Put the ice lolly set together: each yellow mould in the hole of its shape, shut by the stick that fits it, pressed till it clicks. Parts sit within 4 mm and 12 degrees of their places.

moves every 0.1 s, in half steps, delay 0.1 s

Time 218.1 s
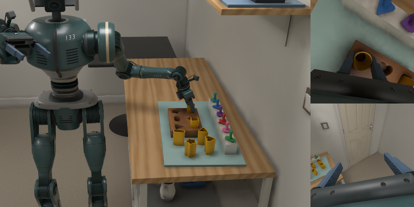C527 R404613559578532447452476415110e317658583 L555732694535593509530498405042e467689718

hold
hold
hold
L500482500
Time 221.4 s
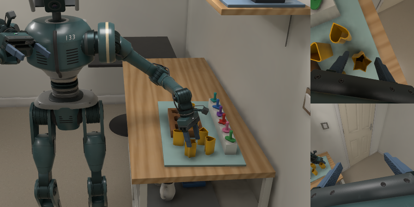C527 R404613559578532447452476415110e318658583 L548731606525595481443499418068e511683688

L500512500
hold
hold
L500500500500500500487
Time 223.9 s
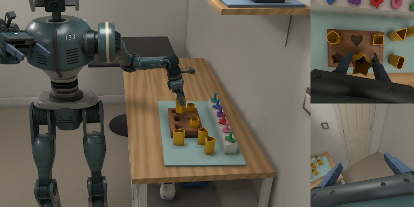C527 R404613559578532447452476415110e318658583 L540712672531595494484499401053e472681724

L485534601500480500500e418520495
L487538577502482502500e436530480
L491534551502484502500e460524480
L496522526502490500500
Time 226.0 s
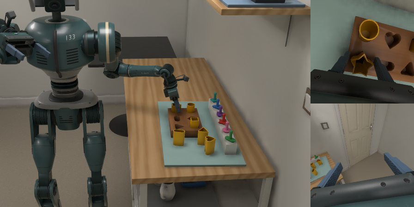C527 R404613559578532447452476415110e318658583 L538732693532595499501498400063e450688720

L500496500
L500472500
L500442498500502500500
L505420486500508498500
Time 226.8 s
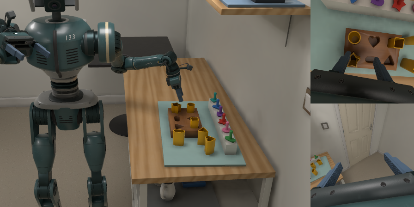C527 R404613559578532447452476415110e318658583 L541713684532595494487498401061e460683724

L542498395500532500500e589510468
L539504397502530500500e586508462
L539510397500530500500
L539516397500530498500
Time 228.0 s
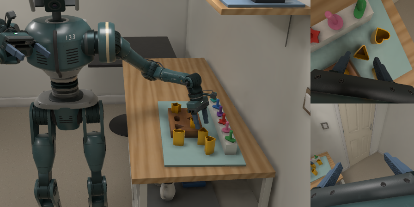C527 R404613559578532447452476415110e317658583 L561724633524595479435500424061e501683703

hold
L500522500500498498500
L500542500
L500552502
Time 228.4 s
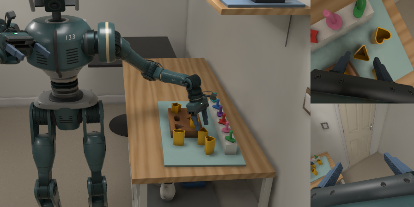C527 R404613559578532447452476415110e317658583 L560727633525595479435500424061e501684703

L500544500500500500494
L500528500
L500512500
L500504500
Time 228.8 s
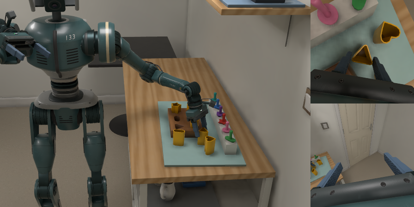C527 R404613559578532447452476415110e317658583 L561734633525595479435500424055e499686702

L500502500
hold
L500500500500500500487
hold
hold
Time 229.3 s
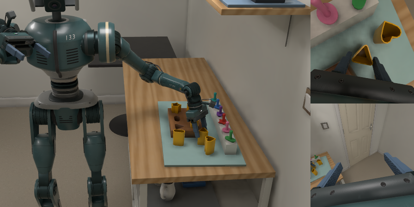C527 R404613559578532447452476415110e317658583 L561735633525595479435500424053e499686702

hold
L500496500
L498474502500498500500
L495450506500492500500
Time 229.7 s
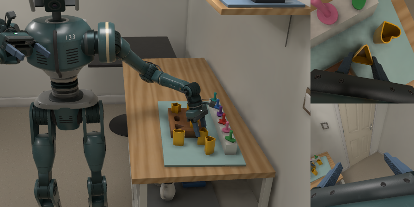C527 R404613559578532447452476415110e317658583 L561734633525595479435500424046e499686702

L483438514500480500500
L470440525500470500500e481506514
L457450534500466500500
L450464538500466500500
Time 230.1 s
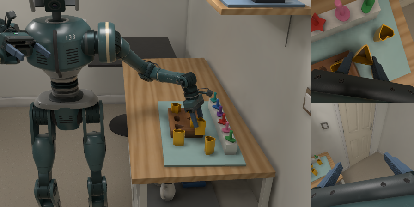C527 R404614559578532447452476415110e317658583 L557723636527595482445500416046e497685705

L448476540500466500500
L446484541500464500500
L446490541500464500500e463496533
L448498540502466500500e467490535
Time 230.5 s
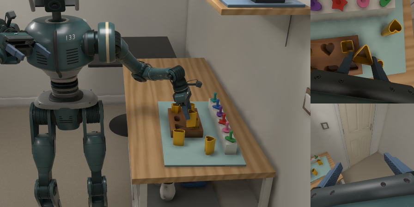C527 R404613559578532447452476415110e318658583 L546717644531594489468500405046e488688709

L452506538502466502500e463498527
L457516532500468502500e455510514
L468522523500474500500e463512507
L481524514500480500500e481502508
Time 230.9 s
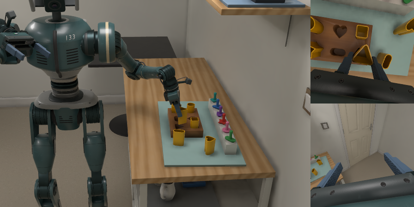C527 R404613559578532447452476415110e318658583 L535719653532595498495500400046e480688715

Le495496506
L500506502
hold
L500500500500500500500
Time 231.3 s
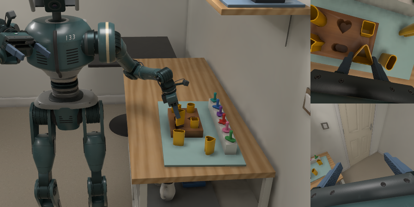C527 R404613559578532447452476415110e318658583 L534721654532595500501500400046e477688716

L500502498
L498514498
L498530500498500500500
L498538502
L498538502
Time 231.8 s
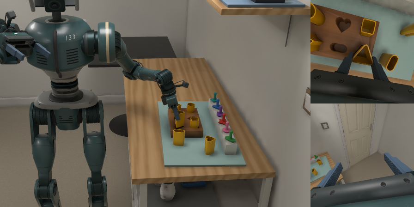C527 R404614559578532447452476415110e318658583 L533724654532595500501499400046e476688716

L500536500
L500534498
L500522500
hold
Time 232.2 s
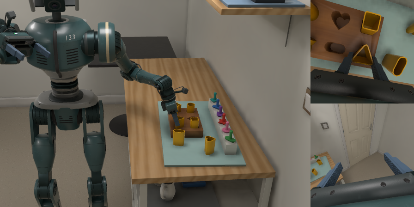C527 R404613559578532447452476415110e318658583 L533732654532595499501499400046e473690716

hold
hold
L500502500500500500511
hold
hold
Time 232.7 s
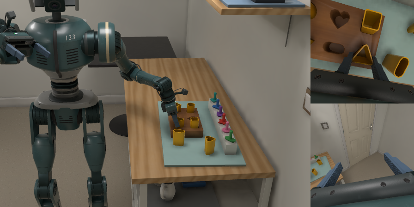C527 R404613559578532447452476415110e318658583 L533733654532595499501499400046e473690716

hold
L500484500
L500458500
L500430496
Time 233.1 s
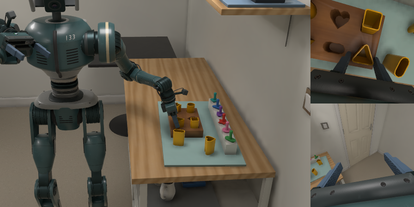C527 R404614559578532447452476415110e318658583 L533732654532595499501499400058e473690716

L501410490500504500500e544482500
L503418464500510502484e573474493
L504450428500518502500e600464477
L506490406502522502500e598474459
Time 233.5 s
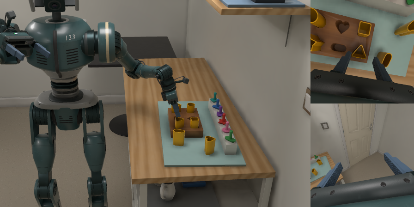C527 R404613559578532447452476415110e318658583 L533716651532595498498499400054e482686715

L507524404502522502500e585478451
L505544422500518502500e564478462
L503550450500514502500e536486477
L500538474500510502500
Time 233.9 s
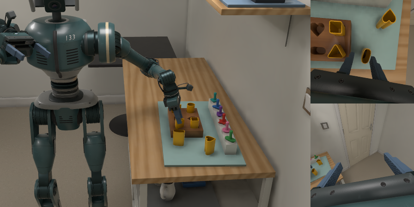C527 R404614558578532447452476416110e318658583 L534717634530595495484500401042e501680707

L499518490
hold
hold
hold
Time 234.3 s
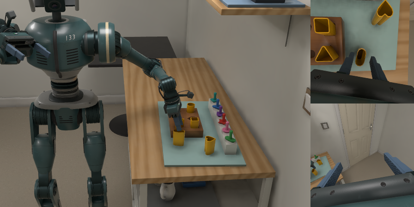C527 R404613559578532447452476415110e318658583 L534724629529596494479500402042e502680705

L500524502
L500546504
L500554504500500502500
L500546500500500502494
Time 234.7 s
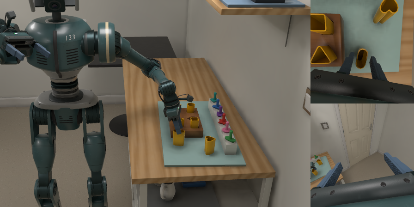C527 R404613559578532447452476415110e318658583 L534730630529596494479500402042e501681706

L500530500
L500514500
hold
hold
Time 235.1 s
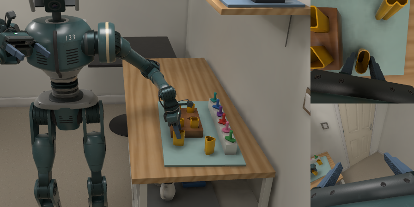C527 R404613559578532447452476415110e318658583 L534735630528596494479500402036e500683706

L500498500500500500487
hold
L500500500
hold
L500496500500502500495
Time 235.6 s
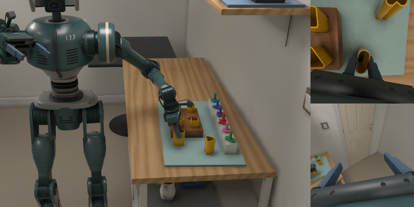C527 R404613559578532447452476415110e318658583 L534735630528596494479500402027e500683706

L500472500500504500500
L500444504500510500500
L501428514500520498500
L502426526500532498500
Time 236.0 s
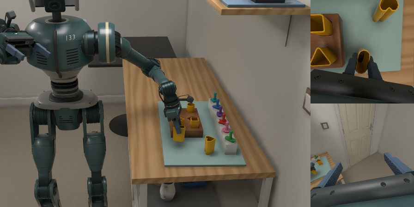C527 R404613559578532447452476415110e318658583 L534727630528596492474500404027e501681707

L501434534500536500500e484470543
L500446540500538500500e465492537
L500458544500538500500e449514530
L502466548502538500500e449512528
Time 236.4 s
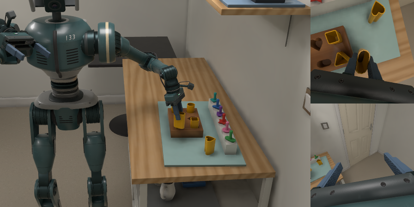C527 R404613559578532447452476415110e318658583 L534714638525595484449499414027e497676715

L501474550502538500500e453506526
L501478550502538500500e455504526
L499484550500538500500e454510520
L499488550500538500500e456508516
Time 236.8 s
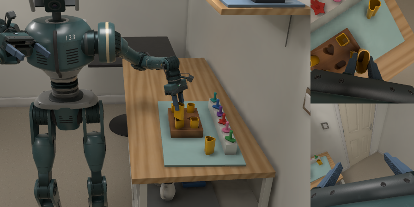C527 R404614559578532447452476415110e318658583 L535709647521596479430500429027e487678721

L499492550500538500500e460500516
L499496550500538500500e465500515
L499502550500538500500e467506509
L499508550502538500500e471502509
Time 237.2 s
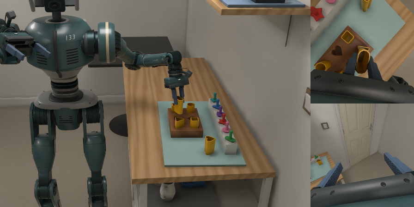C527 R404614559578532447452476415110e318658583 L535707658514595473412500453027e478678724

L500516546502538500500e473504506
L500526546500538500500e474510500
L498538540500538500500e476510500
L499546534502536500500
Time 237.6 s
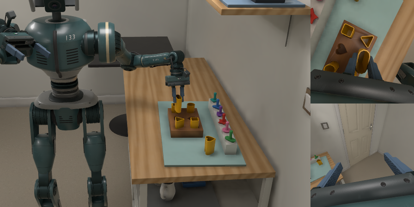C527 R404613559578532447452476415110e318658583 L535711668506595470402500479027e472680725

L498550524502530500500
L499548512500522500500
L500530504
L500510502
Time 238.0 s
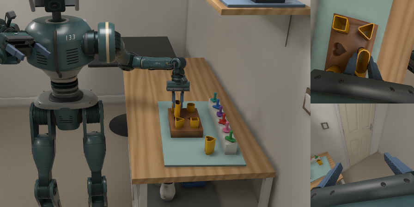C527 R404613559578532447452476415110e318658583 L534720673501595470400500497027e469680725

hold
hold
L500514498
L502528496498498500500
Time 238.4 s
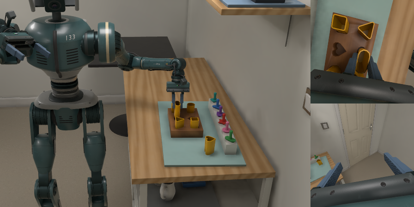C527 R404613559578532447452476415110e318658583 L534721673501595470400500498027e469680725

L502536496
L500536498
L500536500
L500532500e491514489
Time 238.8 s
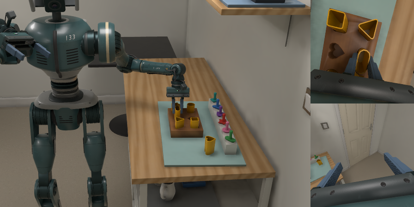C527 R404613559578532447452476415110e318658583 L535729672501595469400500497027e468682724

L500520500
hold
hold
hold
L500500500500500500511
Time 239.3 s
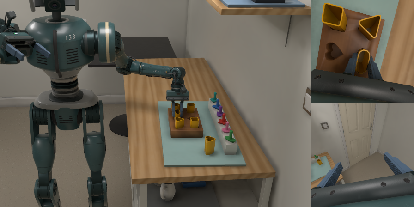C527 R404613559578532447452476415110e317658583 L535733672501595469400500497027e467684722

hold
hold
hold
L500484500
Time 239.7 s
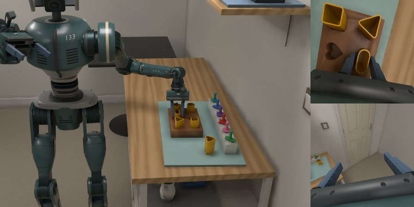C527 R404613559578532447452476415110e317658583 L535733672501595469400500497038e467684722

L500458500
L502430498500502498500
L505410492500508498500
L514410473500516500521e554474507
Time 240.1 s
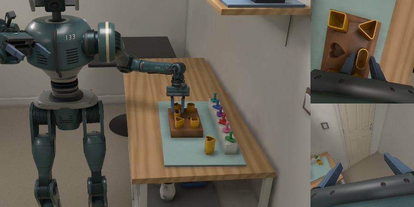C527 R404613559578532447452476415110e317658583 L535725672501595469400501498038e468682724

L527428446498526502500e583480487
L541452423498534502500e599484471
L548474412498536500500e604486457
L550492408498534500500e599488447
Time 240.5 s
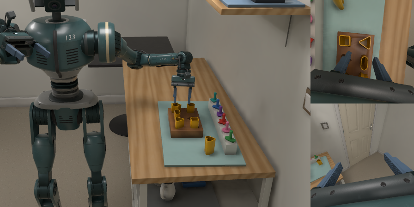C527 R404613559578532447452476415110e318658583 L540709662496595469401501515059e484677723

L550504408498532500500e592488440
L550512408498532500500e584484433
L548518410498532500500
L548524410498532500500
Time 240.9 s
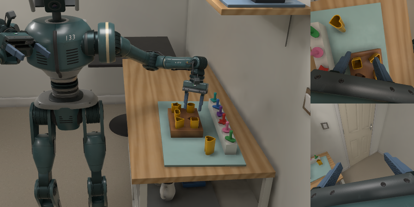C527 R404613559578532447452476415110e318658583 L551709643488595470408500539059e504674710

L548530410498532500500
L546536412498532500500
L542542415498532500500
L534544433498530500500
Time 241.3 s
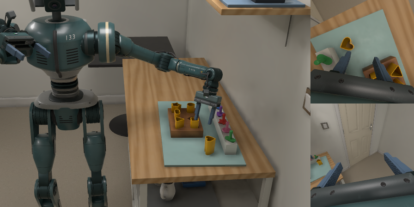C527 R404613559578532447452476415110e317658583 L561716625481594473420500559059e519668693

L524540456498524500500
L512528477498516500500
L503514492
hold
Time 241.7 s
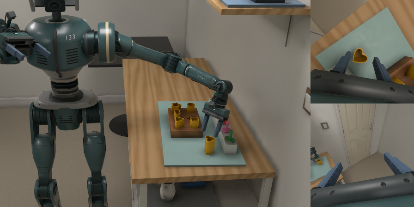C527 R404614558578532447452476416110e317658583 L566723615476594477430500572059e526663679

hold
hold
L504522502
L506542503500498500500
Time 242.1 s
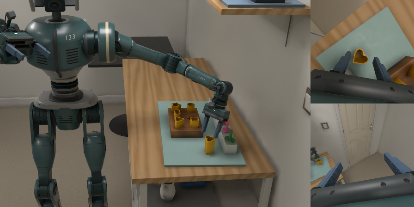C527 R404613559578532447452476415110e317658583 L566724615476594477432501573059e525663679

L504552502
L500546500500498500494
L500530500
L500512500
